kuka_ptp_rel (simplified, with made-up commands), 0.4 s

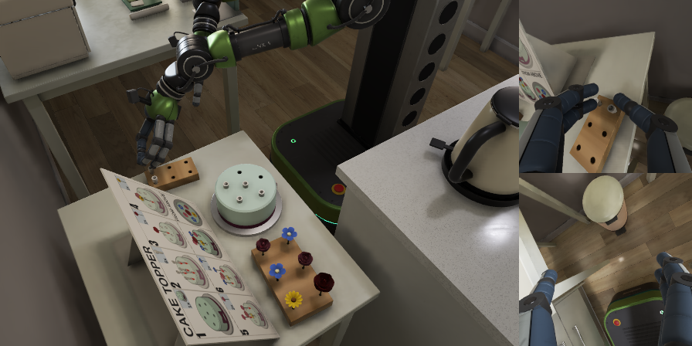R joints -3 -8 92 54 -54 90, 512 -112 28, 36 13 -92, -36 -89 -27, 126, tips 0 -75 146, 12 74 147, -12 74 147. L joints -20 23 56 -7 -38 102, 723 92 70, 64 50 -58, 25 -86 -45, 20, tips 0 19 146, 12 -18 146, -12 -18 146. Torso joints 560. Base. Camera 830 725 730, -34 -55 -77, -85 53 0

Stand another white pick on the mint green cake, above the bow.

L: PTP_REL {A1 -0.08, A2 1.02, A3 -4.71, A4 -0.79, A5 3.66, A6 0.98}
L: GRIP(20.5)
